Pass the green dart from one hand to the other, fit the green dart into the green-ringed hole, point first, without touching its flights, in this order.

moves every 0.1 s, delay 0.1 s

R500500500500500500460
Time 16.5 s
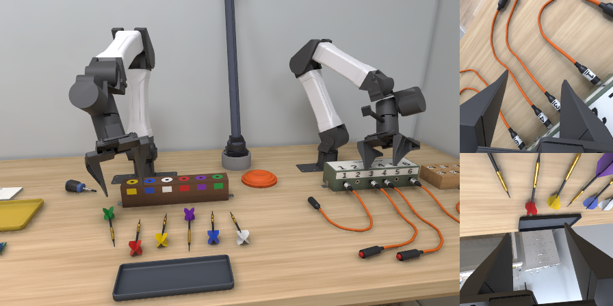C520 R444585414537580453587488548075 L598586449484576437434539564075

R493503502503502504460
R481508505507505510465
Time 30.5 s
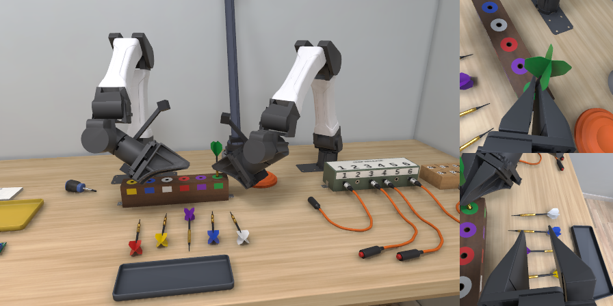C520 R476576430585550483509455411033 L491588458427557538542494590004

L502509499500500498534
L502508498
hold
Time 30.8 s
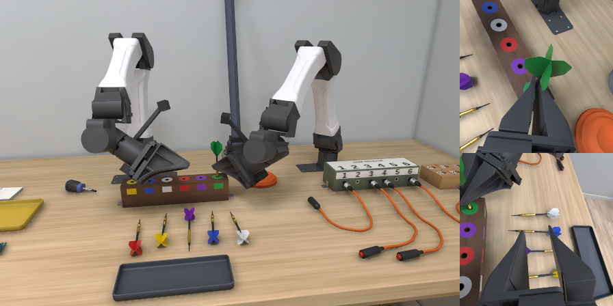C520 R476576430585550483509455411033 L491588458427557538542494590010

hold
L504506499501500499500
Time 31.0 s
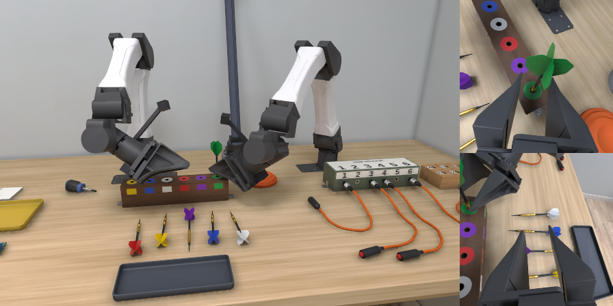C520 R476576430585550483509455411033 L491589458427557538542494590038

L518500503504503499500
L535493506507506498500
L551483504510507498500
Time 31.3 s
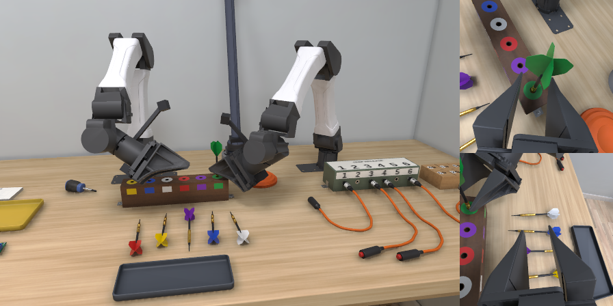C520 R476576430585550483509455411033 L492589458428558538543495590038

L560471500511507498500
L561461492509505499500
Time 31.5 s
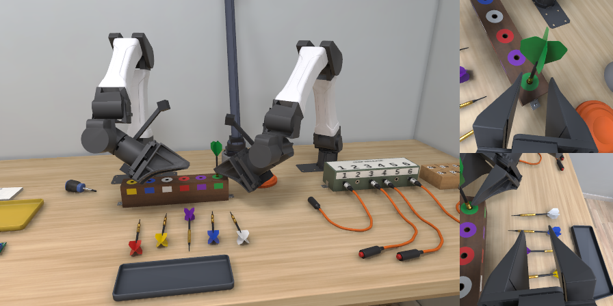C520 R476576430585550483509455411033 L497589458429558540544492590038

L557458486506504500500
L545465477502500501500
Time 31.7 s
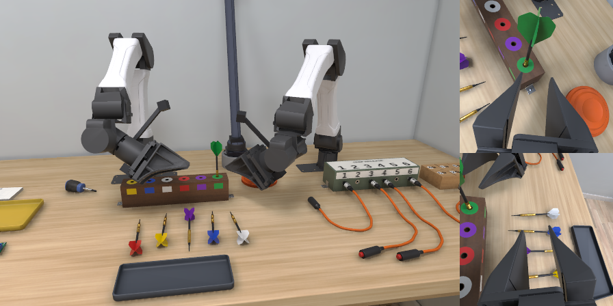C520 R476576430585550483509455411033 L504585456430558542544489589038

L531475471497498502500
L519487475496498501500
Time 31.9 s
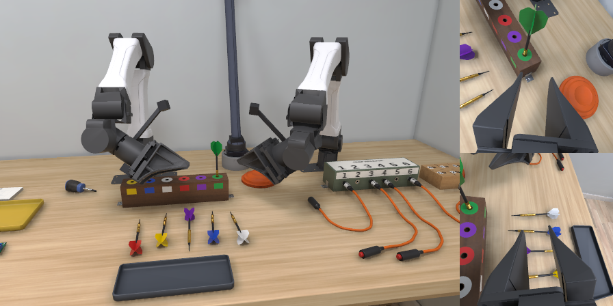C520 R476576430585550483509455411033 L511579452429557542544489589038

hold
L505502491498500499500
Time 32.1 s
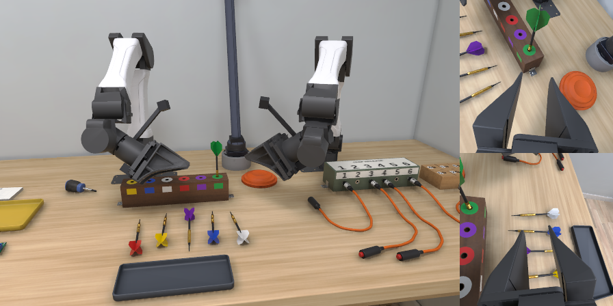C520 R476576430585550483509455411033 L515575448428557539542492590038

L502504496
hold
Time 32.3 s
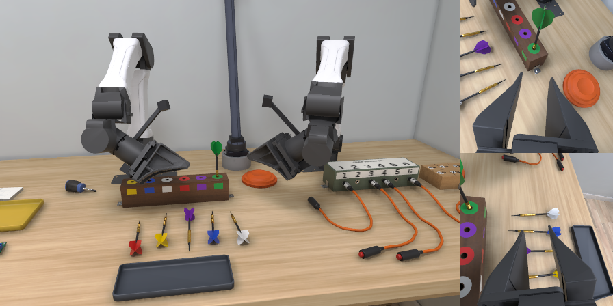C520 R476576430585550483509455411033 L516575446427557538542493591038

hold
hold
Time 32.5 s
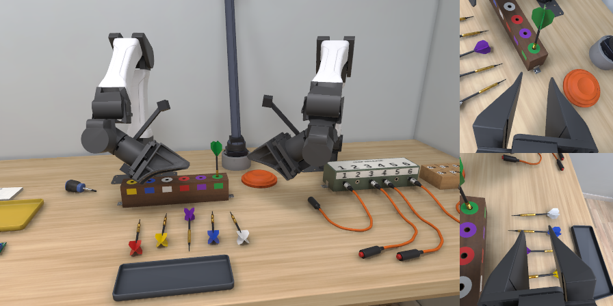C520 R476576430585550483509455411033 L516575446427557538542493591038

hold
hold
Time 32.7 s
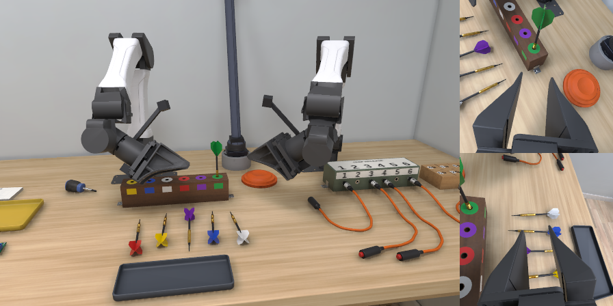C520 R476576430585550483509455411033 L516575446427557538542493591038

hold
hold
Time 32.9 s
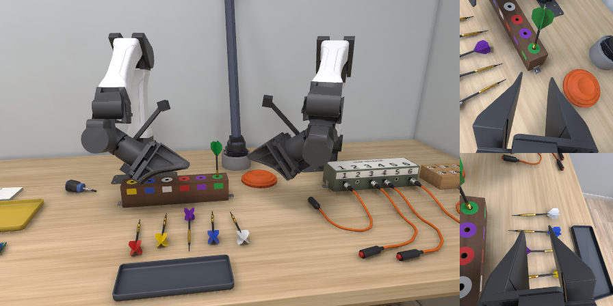C520 R476576430585550483509455411033 L516575446427557538542493591038

hold
hold
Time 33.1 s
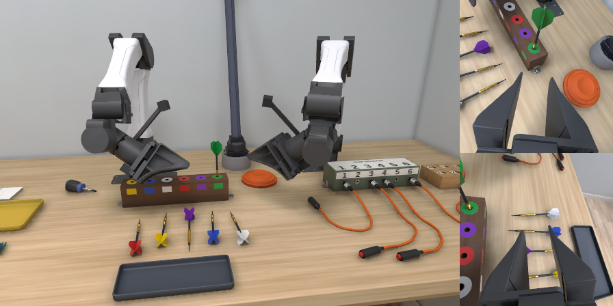C520 R476576430585550483509455411033 L516575446427557538542493591038

done
